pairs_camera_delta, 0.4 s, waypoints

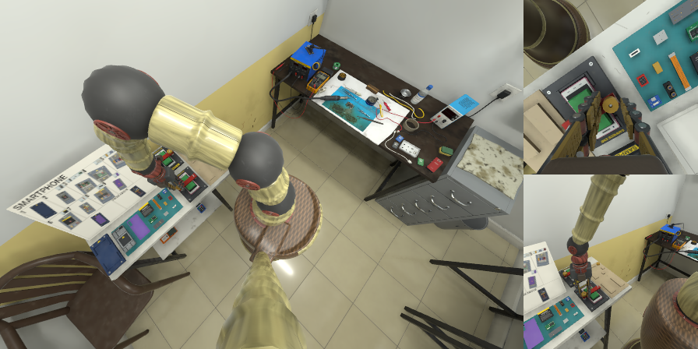R -429 61 886, 0 36 93, -96 26 -10, 33. Camera 1736, 0 -36 -93

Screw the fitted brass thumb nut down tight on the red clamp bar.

position x=-1 y=+0 z=+0 rotation rx=+0.1 ry=-15.2 rz=-39.6 grip=-12
